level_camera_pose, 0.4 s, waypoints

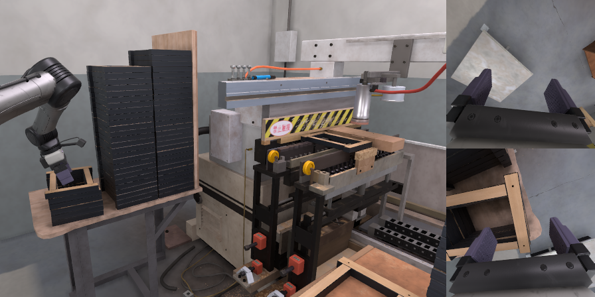R -570 404 1030, 28 95 15, 48 0 -88, 94. L -906 277 685, 11 99 7, 97 -9 -22, 94. Base. Camera 1191, 0 28 96, 100 -1 0
R357601507528595515548500412094 L273569421511599507597491478094 B500500500

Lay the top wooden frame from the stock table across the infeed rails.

R361615510524596514548501412056
